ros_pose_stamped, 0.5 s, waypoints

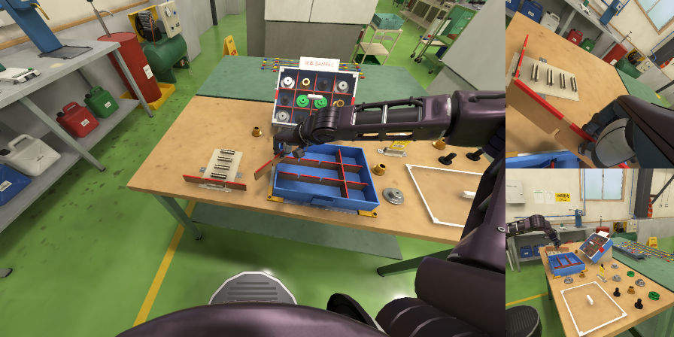R 499 -91 124, 2 2 -100, 75 66 3, 0, tips 12 34 103, 20 43 106, 5 44 105, -9 36 47, -18 35 43. Base. Head 0 52. Camera 126 -2 530, 62 0 -79, 0 -100 0
pose: {position: {x: 0.4991, y: -0.0908, z: 0.1236}, orientation: {x: 0.414, y: 0.910, z: 0.016, w: 0.005}}
gripper: {position: 0.0000}
thumb: {thumb_x: 0.0120, thumb_y: 0.0340, thumb_z: 0.1031}
index: {index_x: 0.0203, index_y: 0.0434, index_z: 0.1056}
middle: {middle_x: 0.0050, middle_y: 0.0441, middle_z: 0.1045}
ring: {ring_x: -0.0089, ring_y: 0.0356, ring_z: 0.0469}
little: {little_x: -0.0184, little_y: 0.0354, little_z: 0.0430}
base: {forward: 0.0000, left: 0.0000, turn_left: 0.000}
head: {pan: 0.000, tilt: 0.907}

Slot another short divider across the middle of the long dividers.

pose: {position: {x: 0.5006, y: -0.2379, z: 0.1219}, orientation: {x: 0.118, y: 0.993, z: 0.018, w: -0.001}}
thumb: {thumb_x: 0.0196, thumb_y: 0.0719, thumb_z: 0.0762}
index: {index_x: 0.0127, index_y: 0.0204, index_z: 0.0916}
middle: {middle_x: 0.0032, middle_y: 0.0248, middle_z: 0.0915}
ring: {ring_x: -0.0091, ring_y: 0.0357, ring_z: 0.0465}
little: {little_x: -0.0181, little_y: 0.0354, little_z: 0.0432}
head: {pan: 0.000, tilt: 0.905}
